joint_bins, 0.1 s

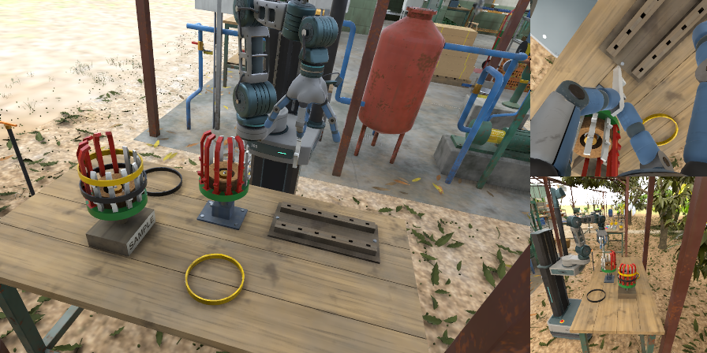R joints 5 -58 -18 116 -2 82 53, 369 180 313, 0 1 -100, 100 3 0, 2, tips 0 -11 157, 101 0 154, 0 10 157, -98 0 156. Torso joints 566. Base. Camera 1211 314 714, -80 -21 -56, -32 94 10

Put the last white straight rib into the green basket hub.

140 125 128 116 123 140 136 0 128 128 128 128 128 128 128 128 128 128 128 128 128 128 128 128
